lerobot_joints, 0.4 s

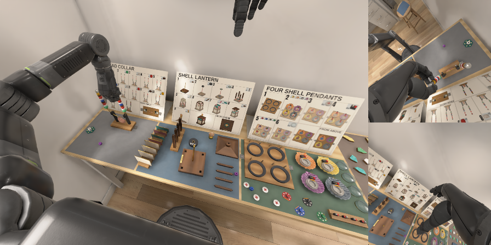R joints 128 14 -78 83 -91 102 -112, 437 0 579, 0 0 -100, 100 0 0, 96, tips 15 -12 123, 21 106 124, 4 106 125, -13 107 122, -28 104 102. L joints 86 61 -77 75 88 -104 -162, 492 469 254, 50 4 -87, 86 7 50, 12, tips 22 -35 124, 25 -63 125, 5 -60 124, -10 -43 56, -22 -41 51. Torso joints 348. Base. Head 15 49. Camera 72 23 657, 63 17 -76, 25 -97 0
{"right_j1.pos": 128.1, "right_j2.pos": 14.4, "right_j3.pos": -78.5, "right_j4.pos": 82.7, "right_j5.pos": -90.9, "right_j6.pos": 101.7, "right_j7.pos": -111.8, "right_grip.pos": 100, "right_thumb_x.pos": 15.0, "right_thumb_y.pos": -12.1, "right_thumb_z.pos": 123.1, "right_index_x.pos": 21.1, "right_index_y.pos": 105.7, "right_index_z.pos": 124.2, "right_middle_x.pos": 4.0, "right_middle_y.pos": 106.3, "right_middle_z.pos": 125.3, "right_ring_x.pos": -12.5, "right_ring_y.pos": 106.7, "right_ring_z.pos": 121.6, "right_little_x.pos": -28.1, "right_little_y.pos": 104.4, "right_little_z.pos": 102.2, "left_j1.pos": 85.5, "left_j2.pos": 61.0, "left_j3.pos": -77.0, "left_j4.pos": 74.7, "left_j5.pos": 87.7, "left_j6.pos": -104.4, "left_j7.pos": -162.0, "left_grip.pos": 12, "left_thumb_x.pos": 21.8, "left_thumb_y.pos": -34.7, "left_thumb_z.pos": 124.0, "left_index_x.pos": 24.6, "left_index_y.pos": -62.9, "left_index_z.pos": 125.3, "left_middle_x.pos": 4.9, "left_middle_y.pos": -59.9, "left_middle_z.pos": 124.4, "left_ring_x.pos": -9.8, "left_ring_y.pos": -42.7, "left_ring_z.pos": 56.3, "left_little_x.pos": -21.8, "left_little_y.pos": -41.2, "left_little_z.pos": 50.9, "t1.pos": 348.4, "forward.pos": 0.0, "left.pos": 0.0, "turn_left.pos": 0.0, "pan.pos": 14.8, "tilt.pos": 49.1}

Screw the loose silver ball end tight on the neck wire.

{"right_j1.pos": 128.1, "right_j2.pos": 14.4, "right_j3.pos": -78.5, "right_j4.pos": 82.7, "right_j5.pos": -90.9, "right_j6.pos": 101.7, "right_j7.pos": -111.8, "right_grip.pos": 100, "right_thumb_x.pos": 14.9, "right_thumb_y.pos": -12.0, "right_thumb_z.pos": 123.1, "right_index_x.pos": 21.1, "right_index_y.pos": 105.6, "right_index_z.pos": 124.3, "right_middle_x.pos": 3.9, "right_middle_y.pos": 106.3, "right_middle_z.pos": 125.3, "right_ring_x.pos": -12.6, "right_ring_y.pos": 106.7, "right_ring_z.pos": 121.6, "right_little_x.pos": -28.2, "right_little_y.pos": 104.3, "right_little_z.pos": 102.2, "left_j1.pos": 85.5, "left_j2.pos": 61.0, "left_j3.pos": -77.0, "left_j4.pos": 74.7, "left_j5.pos": 87.7, "left_j6.pos": -104.4, "left_j7.pos": -162.0, "left_grip.pos": 62, "left_thumb_x.pos": 15.0, "left_thumb_y.pos": -8.8, "left_thumb_z.pos": 124.1, "left_index_x.pos": 23.5, "left_index_y.pos": -84.4, "left_index_z.pos": 125.5, "left_middle_x.pos": 6.1, "left_middle_y.pos": -84.3, "left_middle_z.pos": 124.8, "left_ring_x.pos": -9.7, "left_ring_y.pos": -40.8, "left_ring_z.pos": 64.5, "left_little_x.pos": -21.8, "left_little_y.pos": -39.2, "left_little_z.pos": 55.8, "t1.pos": 348.4, "forward.pos": 0.1, "left.pos": -0.2, "turn_left.pos": 0.0, "pan.pos": 14.7, "tilt.pos": 49.0}
